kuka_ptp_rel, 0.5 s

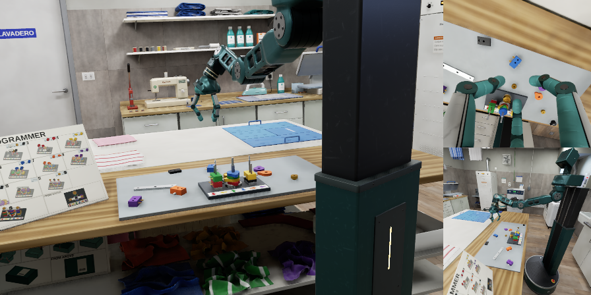R joints 18 65 43 39 -95 112, 672 -126 230, 0 0 -100, -54 -84 0, 50, tips 0 -33 152, 29 17 152, -29 17 152. Torso joints 732. Base. Camera -599 735 473, 79 -57 -23, -59 -80 -5

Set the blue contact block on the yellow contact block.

PTP_REL {A1 0.00, A2 0.11, A3 -0.15, A4 0.00, A5 0.03, A6 -0.02}
GRIP(50.8)
SET_torso({t1 -46.0})
